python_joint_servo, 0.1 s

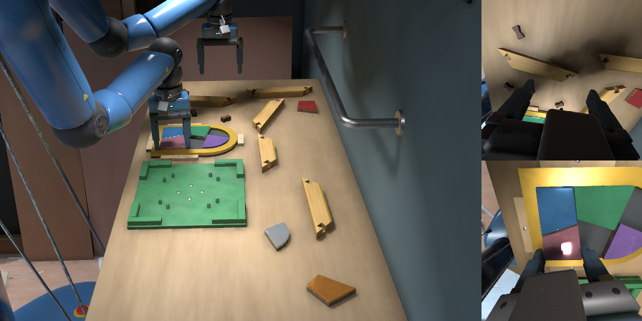R joints -50 15 85 0 -100 -33, 373 132 25, 0 -1 -100, 99 -13 0, 64. L joints 15 26 85 -1 -111 58, 567 351 111, 0 0 -100, 95 -30 0, 94. Torso joints 641. Base. Camera 168 -1032 668, 27 82 -51, 95 -32 -1
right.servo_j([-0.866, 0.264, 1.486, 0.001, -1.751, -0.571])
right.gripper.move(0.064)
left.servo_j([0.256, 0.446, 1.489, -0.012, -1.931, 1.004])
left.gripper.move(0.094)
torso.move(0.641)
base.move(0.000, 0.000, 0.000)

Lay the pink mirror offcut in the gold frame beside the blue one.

right.servo_j([-0.867, 0.263, 1.484, 0.000, -1.751, -0.571])
right.gripper.move(0.073)
